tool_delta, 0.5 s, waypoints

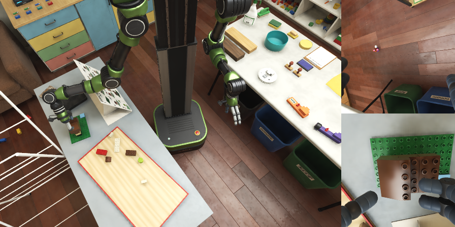R -661 1199 582, 0 100 0, -43 0 90, 48, tips 0 -33 130, 12 32 131, -12 32 131. L 325 1154 594, 14 84 -53, -21 55 81, 126, tips 0 75 145, 12 -74 147, -12 -73 147. Base. Camera 2107, -3 88 47, 100 3 0

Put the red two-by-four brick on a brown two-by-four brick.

R440363497502499425501t500500500i500501500m500501500 L500500501500500501500m500499500 B500500500
